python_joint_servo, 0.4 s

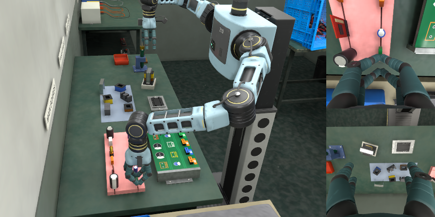R joints 116 85 -104 128 -81 98 133, 360 -322 277, 0 0 -100, 0 100 0, 112, tips 19 -66 131, 19 66 131, -19 66 131, -19 -66 131. L joints 60 60 -76 80 -102 75 -161, 501 392 58, 1 0 -100, -100 -1 -1, 0, tips 19 4 129, 19 -6 129, -19 -5 130, -19 5 130. Torso joints 746. Base. Camera 596 1181 826, -18 -83 -52, -98 19 4
right.servo_j([2.029, 1.481, -1.815, 2.226, -1.408, 1.714, 2.322])
right.gripper.move(0.112)
right.move_thumb(0.019, -0.066, 0.131)
right.move_index(0.019, 0.066, 0.131)
right.move_middle(-0.019, 0.066, 0.131)
right.move_ring(-0.019, -0.066, 0.131)
left.servo_j([1.054, 1.054, -1.330, 1.388, -1.784, 1.311, -2.802])
left.gripper.move(0.000)
left.move_thumb(0.019, 0.004, 0.129)
left.move_index(0.019, -0.006, 0.129)
left.move_middle(-0.019, -0.005, 0.130)
left.move_ring(-0.019, 0.005, 0.130)
torso.move(0.746)
base.move(0.000, 0.000, 0.000)

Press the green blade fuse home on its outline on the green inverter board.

left.servo_j([1.064, 1.061, -1.325, 1.399, -1.780, 1.327, -2.799])
left.move_thumb(0.019, -0.004, 0.124)
left.move_index(0.019, 0.011, 0.119)
left.move_middle(-0.019, 0.011, 0.120)
left.move_ring(-0.019, -0.011, 0.120)
